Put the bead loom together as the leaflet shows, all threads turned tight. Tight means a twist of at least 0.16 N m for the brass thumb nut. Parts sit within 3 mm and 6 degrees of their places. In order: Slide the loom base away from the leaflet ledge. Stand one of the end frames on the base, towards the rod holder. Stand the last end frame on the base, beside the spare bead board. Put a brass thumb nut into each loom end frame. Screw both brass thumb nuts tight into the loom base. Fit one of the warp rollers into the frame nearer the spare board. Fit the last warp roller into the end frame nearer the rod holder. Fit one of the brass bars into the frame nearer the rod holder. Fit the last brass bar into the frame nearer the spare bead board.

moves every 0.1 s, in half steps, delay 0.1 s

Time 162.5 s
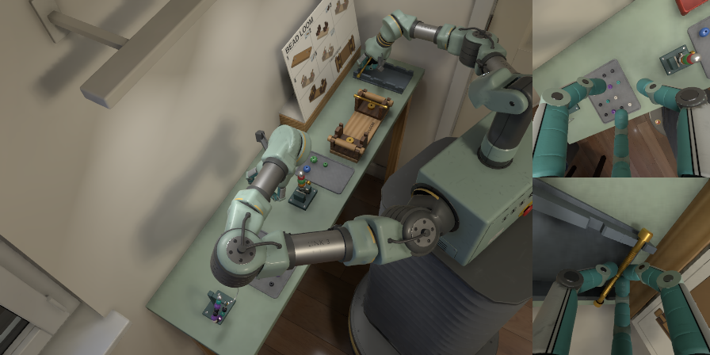C556 R558819579466591522423459549006t500487647i508506645m493506645e629754518 L473761418469593521553498585042t500529647i525486647m475486646e466704340

R501486498
R501468498
R503442487503492497500
R503418466506476490500
R502408436516462482500t500508496i500495499m501493498
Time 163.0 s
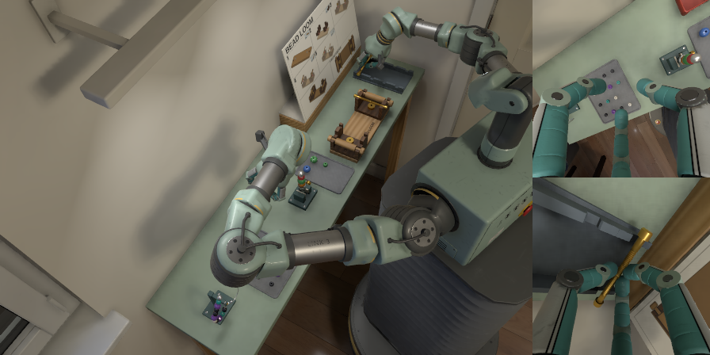C556 R558814579466591522421460547006t500487647i508506645m493506645e632750519 L473761419469593521553498585042t500529647i525486647m475486646e466704340

R500418408526454475500
R498432385536450473500
R492446364540446471500
R487452352542440473500
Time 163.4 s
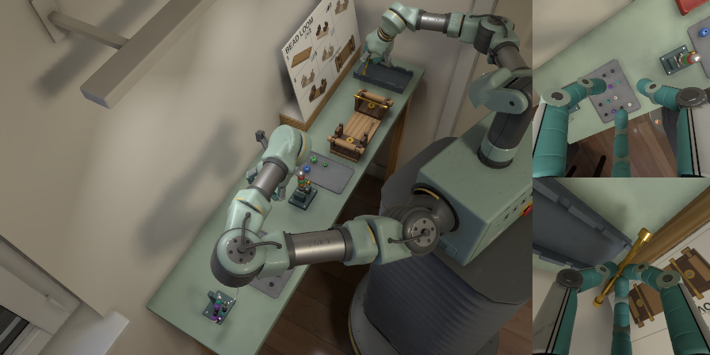C556 R558801564472592529408466518006t500486647i508506645m492505645e641742521 L473761418469593521553498585042t500529647i525486647m475486646e466704340

R479458343532436475500e496454505
R476462340522432477500e480454504
R468466341511430478500t500509495i501495499m500494499
R464472343504428480500
